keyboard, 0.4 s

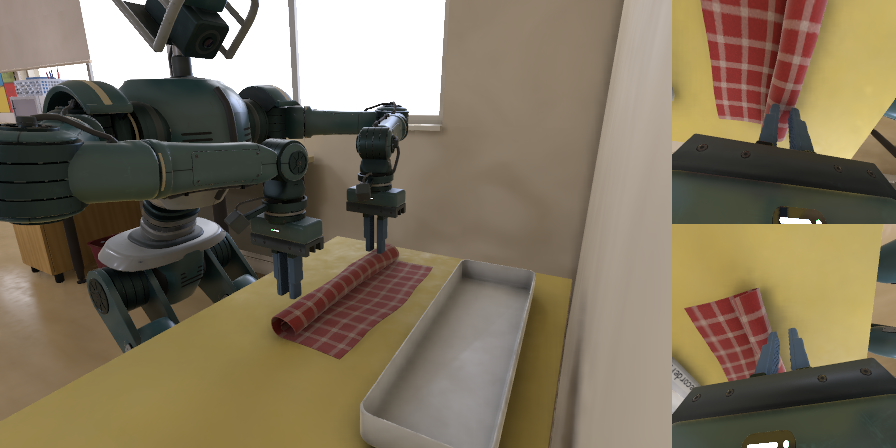R -82 295 595, -1 100 0, -84 0 55, 15. L 76 294 781, 1 100 0, -83 1 55, 15. Base. Camera 340, -1 30 95, 100 2 0

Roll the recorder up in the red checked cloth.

R> d56 f1 s36 L> d52 r6 s34
